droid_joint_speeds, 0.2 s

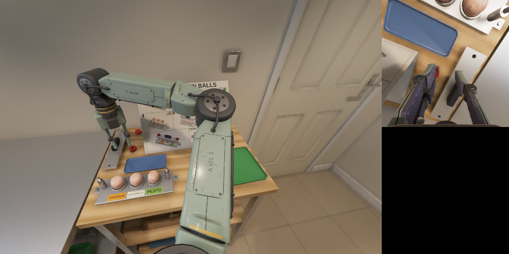R joints 28 112 -82 95 -67 96 45, 690 197 93, -1 0 -100, -41 91 0, 36. Torso joints 592. Base. Camera 241 -15 476, 79 -13 -60, -17 -99 0

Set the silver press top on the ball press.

[-0.64, -0.07, -0.25, -0.86, -0.16, 0.09, 0.92, 0.70, 0.000, 0.000, 0.000, 0.00]
